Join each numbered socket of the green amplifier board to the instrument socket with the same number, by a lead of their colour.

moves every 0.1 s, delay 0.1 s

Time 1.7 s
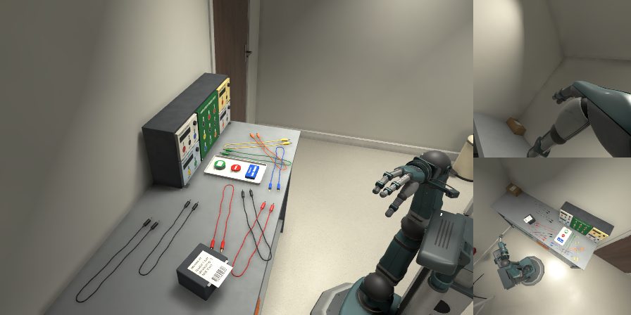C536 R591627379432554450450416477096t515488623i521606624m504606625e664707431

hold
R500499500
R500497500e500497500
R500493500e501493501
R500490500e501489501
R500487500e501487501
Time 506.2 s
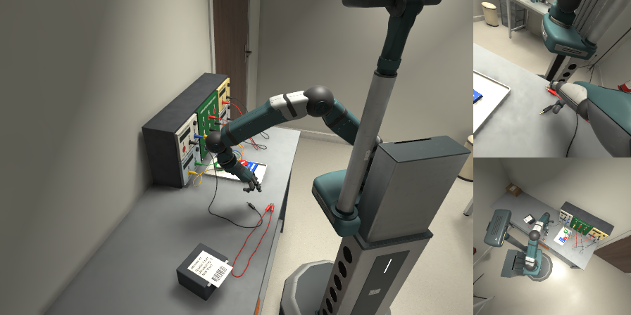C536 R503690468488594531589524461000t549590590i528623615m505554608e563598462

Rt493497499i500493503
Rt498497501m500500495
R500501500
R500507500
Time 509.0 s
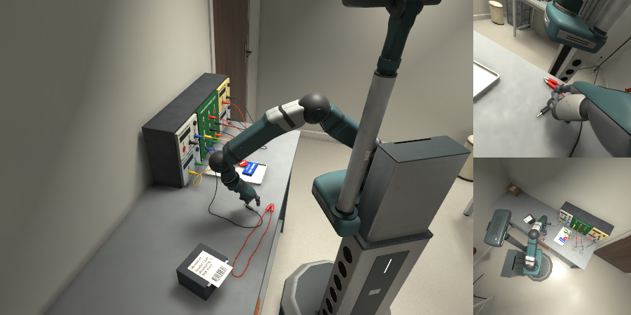C536 R507704461486594530591524467000t532578595i529610621m505540564e560602458

R526500495500498500500
R518503497
R509506499
R503504501
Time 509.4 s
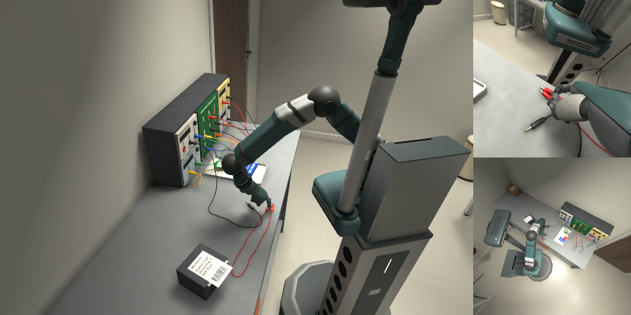C536 R516705459485594530592524469000t532578595i529610621m505540564e566595457

R501501501
hold
hold
hold
R500504500500499500500
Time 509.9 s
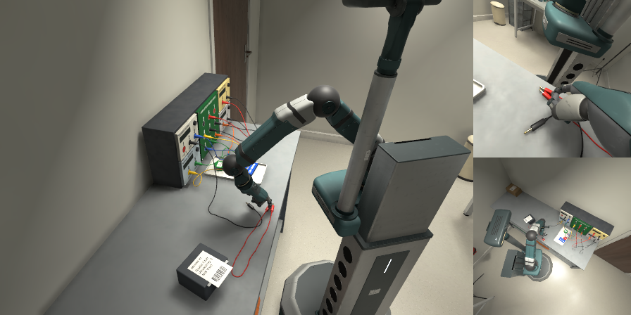C536 R517706459486594530592524468000t532578595i529610621m505540564e566595457

R500507500
R500505500
R500502500500500500500
R498501502
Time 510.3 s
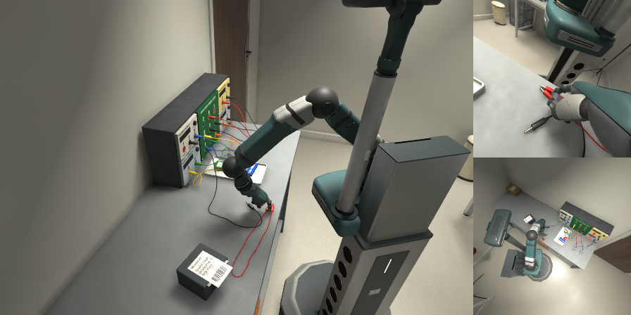C536 R517708459486594529592524469000t532578595i529610621m505540564e565596457

R495501504500501500500
R492501505500502500500i500499501
R492501504
R493501504500501500500
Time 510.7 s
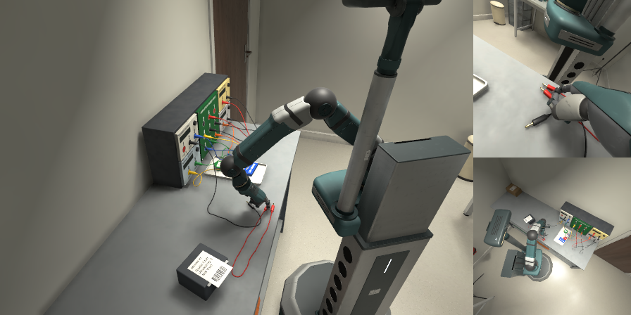C536 R515708460486595530592523468000t532578595i529611621m505540564e564598457

R494501503
R496501502500501501500
R497501501
Ri499498501
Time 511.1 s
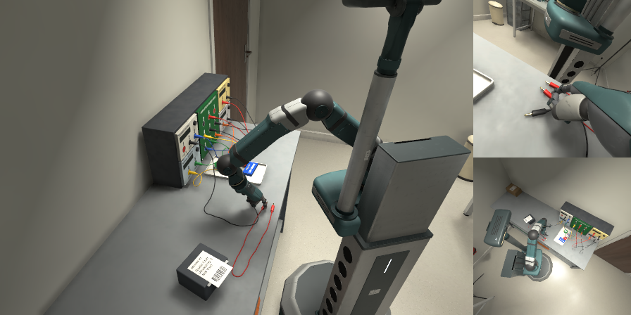C536 R512708462487595530591523466000t532578595i530612621m505540564e562599458

hold
hold
R499502499
R498502500i499497501
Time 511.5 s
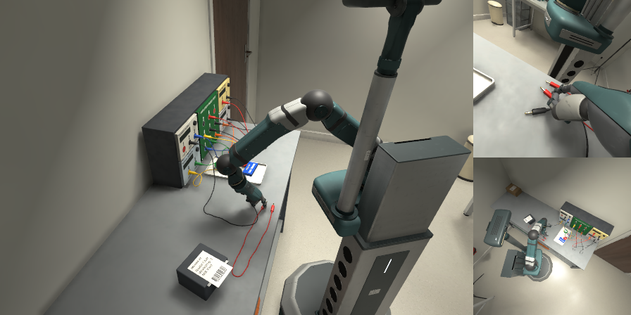C536 R512708462487595530591523466000t532578595i529612621m505540564e562599459

R497501501500501501500
R497501501i498496501
R499498500i498495501
R500495500i498494501
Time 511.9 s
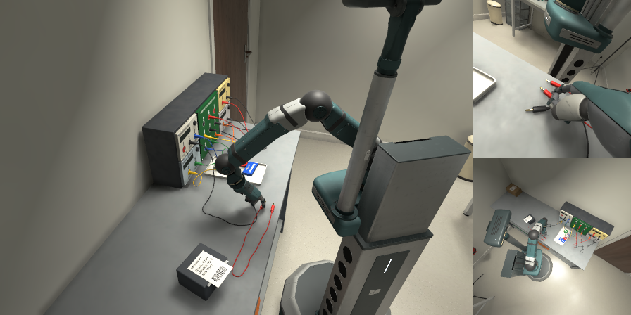C536 R511708463487595530591523465000t532578595i529611621m505540564e561600459

R499493502500501501500
R496492506i501501500
R491495511500503500500
R488499516500504500500i501503500
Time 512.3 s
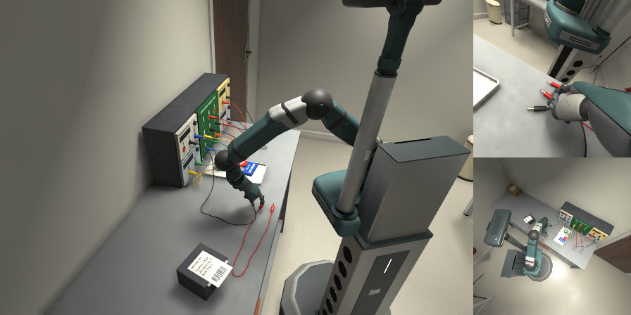C536 R510705465487594530590524464000t532578595i528608622m505540564e562599460

R488503515500504500500
R490506512500503500500
R493508506500502500500
R497510501
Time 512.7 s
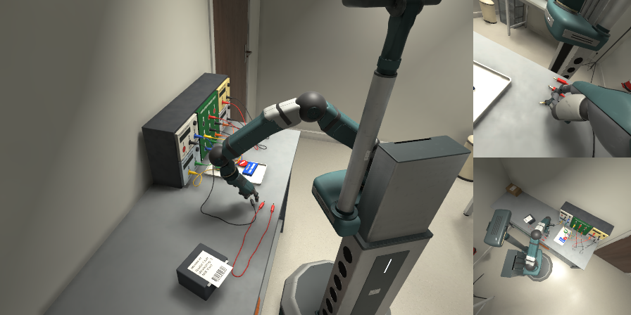C536 R505707471489595531588523459000t532578595i529610622m505540564e559603463

R499507499
R500503499
R496501498
R492500495500499500500
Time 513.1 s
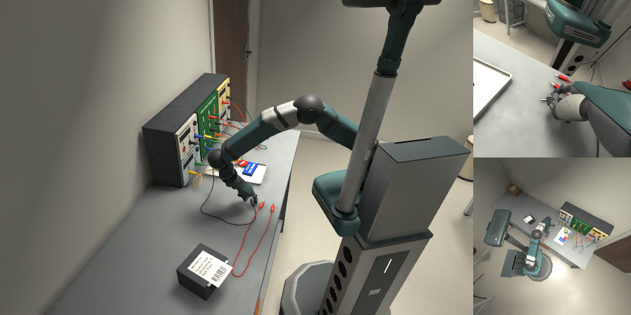C536 R504709471489594531588524459000t532578595i529610622m505540564e557605464

R489500494
R488500494500498500500
R489500493
R490500491500498501500
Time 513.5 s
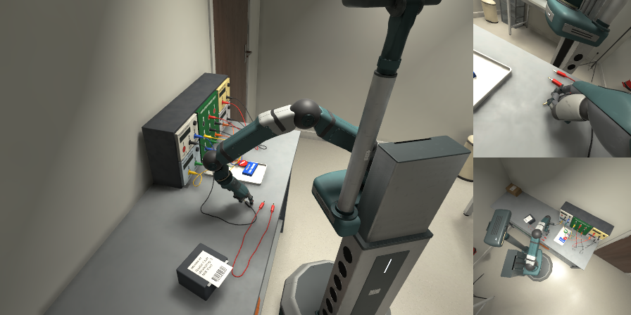C536 R499709469489595531589523461000t532578595i529610622m505540564e555609462

R491500490500498501500
R493500492500498500500
R496500495
R499499498
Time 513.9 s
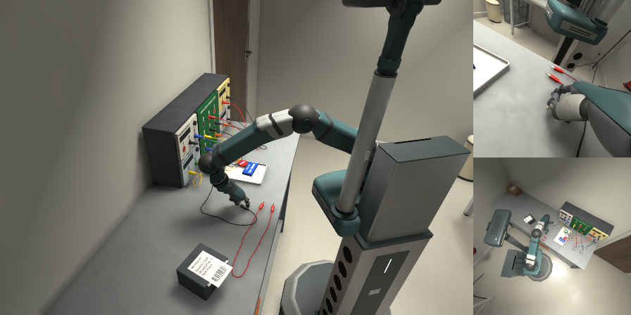C536 R495710465488594530590523463000t532578595i529610622m505540564e553612460

R502496502
R504491504
R504484505500501500500
R503477504
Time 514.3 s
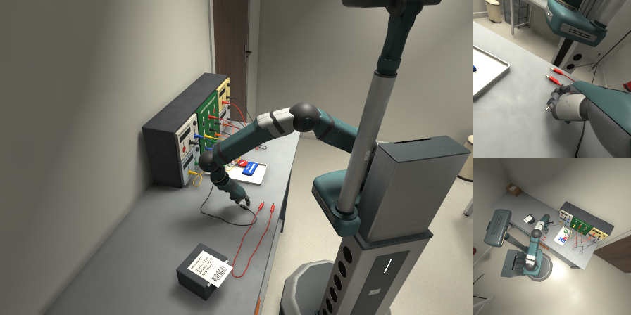C536 R496707465488594530590524463000t532578595i529610622m505540564e554610460

R502471502
R501468500
R501473500
R500481500
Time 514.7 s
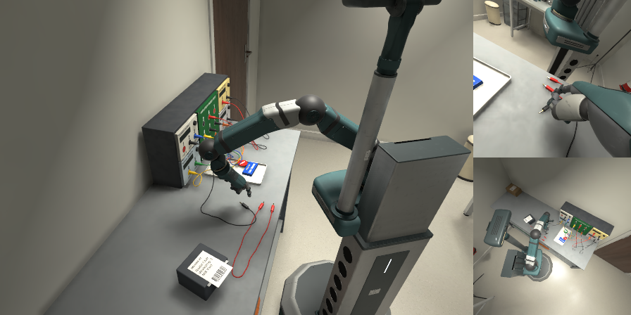C536 R497694466488594530590524462000t532578595i529610622m505540564e558605461

R500490500
hold
hold
hold
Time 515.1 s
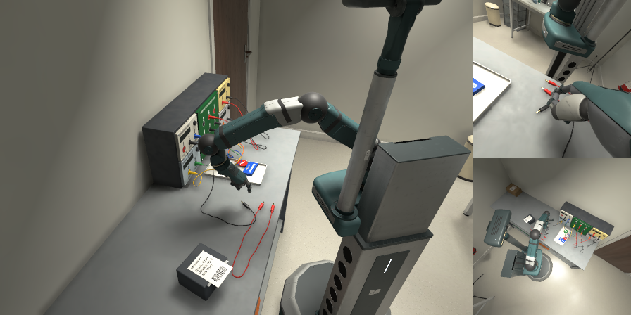C536 R497690466488594530590524462000t532578595i529610622m505540564e559603461

hold
hold
hold
hold
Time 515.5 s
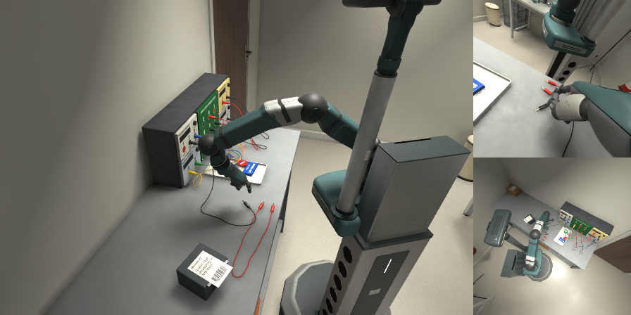C536 R497691466488594530590524462000t532578595i529610622m505540564e559603461

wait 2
Rt500499502
Rt499485515i496499501m500500502
Rt493453531i491498502m501501505
Rt488425528i490496502m501502507
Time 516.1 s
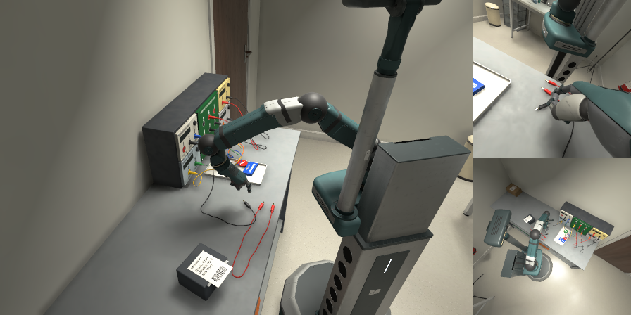C536 R497691466488594530590524462000t532575598i528610622m505540564e559603461

Rt487432516i492496501m501501506
Rt488450500i495497501m500503506
Rt493474495i497499500m500502504
Rt496487497
